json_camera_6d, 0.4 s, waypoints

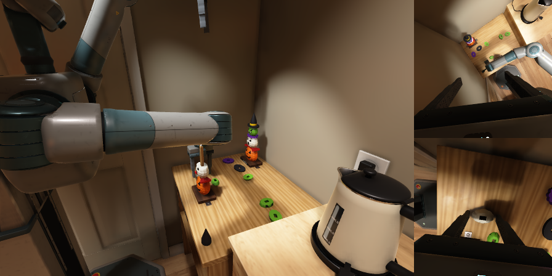R -29 191 1011, 3 93 37, 94 -15 30, 78. L -8 -472 795, 10 92 37, -9 38 -92, 128. Base. Camera 577, -3 -92 -38
{"right": {"position": [-0.029, 0.191, 1.011], "rotation": [-0.337, -0.343, 0.877, 0.941, -0.154, 0.302], "gripper": 0.078}, "left": {"position": [-0.008, -0.472, 0.795], "rotation": [0.991, -0.061, -0.123, -0.091, 0.379, -0.921], "gripper": 0.128}, "base": [0.000, 0.000, 0.000]}

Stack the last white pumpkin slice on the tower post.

{"right": {"position": [-0.029, 0.191, 1.011], "rotation": [-0.338, -0.344, 0.876, 0.941, -0.161, 0.299], "gripper": 0.059}, "left": {"position": [-0.008, -0.472, 0.795], "rotation": [0.991, -0.059, -0.122, -0.091, 0.380, -0.921], "gripper": 0.128}, "base": [0.000, 0.000, 0.000]}
